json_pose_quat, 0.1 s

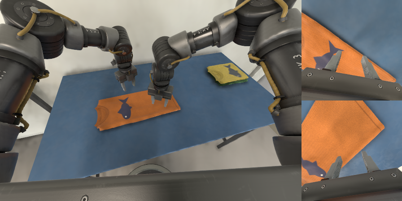R 471 -68 888, 0 -1 -100, -34 -94 1, 56. L 608 103 881, 0 0 -100, 61 -79 0, 56. Base. Head -3 53. Camera 125 -4 1366, 61 -3 -80, -5 -100 0
{"right": {"position": [0.471, -0.068, 0.888], "rotation": [0.003, 0.985, -0.171, 0.001], "gripper": 0.056}, "left": {"position": [0.608, 0.103, 0.881], "rotation": [0.001, -0.947, -0.322, 0.002], "gripper": 0.056}, "base": [0.000, 0.000, 0.000], "head": [-0.052, 0.920]}

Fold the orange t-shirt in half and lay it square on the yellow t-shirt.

{"right": {"position": [0.457, -0.038, 0.884], "rotation": [-0.001, 0.996, -0.089, 0.001], "gripper": 0.059}, "left": {"position": [0.608, 0.096, 0.878], "rotation": [0.001, -0.965, -0.264, 0.002], "gripper": 0.059}}
